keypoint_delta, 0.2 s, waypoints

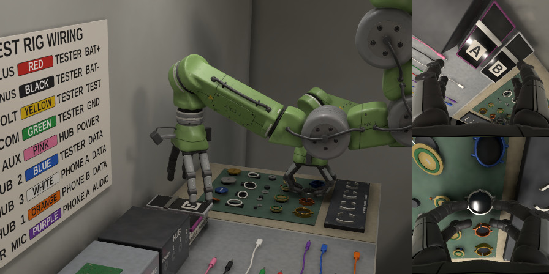R 295 599 1479, 0 100 0, 95 0 -32, 39, tips 18 -28 131, 18 27 130, -18 23 129, -18 -23 129. L -28 479 1218, 0 100 1, -37 -1 93, 126, tips 18 74 147, 18 -74 147, -18 -74 147, -18 74 147. Base. Camera 1412, 1 29 96, 100 -2 0

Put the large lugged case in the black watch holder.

R506478484513501495485501505t500505498i500493498m500499500r500501500 L499500501503501499501499497 B500500500
